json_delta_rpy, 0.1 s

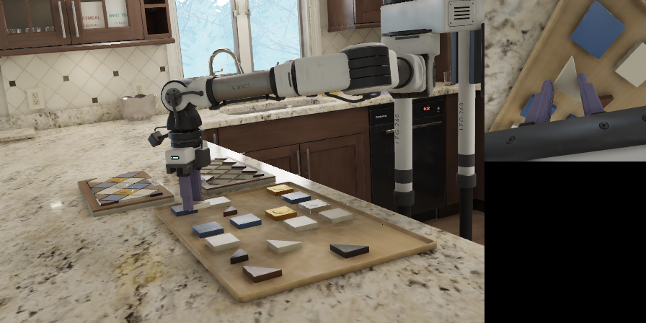R 816 -59 48, 1 0 -100, -74 -67 -1, 34. Base. Camera 1201 925 348, -45 -87 -21, -88 48 -9

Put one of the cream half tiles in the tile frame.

{"arm": {"position": {"x": -8.1, "y": -17.6, "z": 3.7}, "rotation": {"roll": 0.3, "pitch": 0.4, "yaw": 1.7}, "grip": 0.26}}
